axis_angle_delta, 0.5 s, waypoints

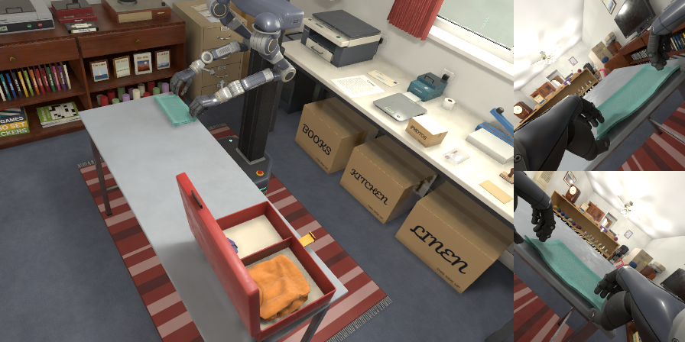R 348 -100 31, 42 10 -90, 88 21 44, 27, tips 15 26 125, 21 68 125, 4 68 125, -12 69 121, -28 70 109. L 355 102 30, 42 -11 -90, -87 22 -44, 27, tips 15 -26 124, 21 -68 125, 4 -68 125, -13 -68 121, -28 -70 109. Base. Camera 1088 1464 1120, -49 -55 -68, -82 56 13

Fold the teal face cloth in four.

right position: -0.5 0.1 0.9; rotation: -0.27 0.96 0.07 2.7; gripper: 2.9; thumb: 0.0 -0.1 0.0; index: 0.0 0.1 0.0; middle: 0.0 0.1 0.0; ring: 0.0 0.1 0.0; little: 0.0 0.0 0.0
left position: -0.5 0.0 0.9; rotation: 0.25 0.97 0.01 3.0; gripper: 2.9; thumb: 0.0 0.2 0.0; index: 0.0 -0.1 0.0; middle: 0.0 -0.1 0.0; ring: 0.0 -0.1 0.0; little: 0.0 0.0 0.0
base: 0.0 0.0 0.0
